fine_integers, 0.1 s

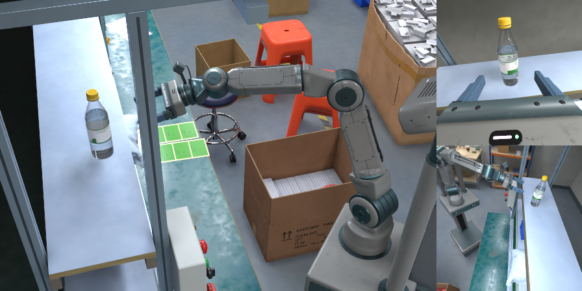R 696 257 1446, 72 64 -27, 66 -75 0, 100. Camera -117 1248 2412, 37 -66 -65, -87 -49 0
69585,25734,144635,-20719,-7864,-15654,9963

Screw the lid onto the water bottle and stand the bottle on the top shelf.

done
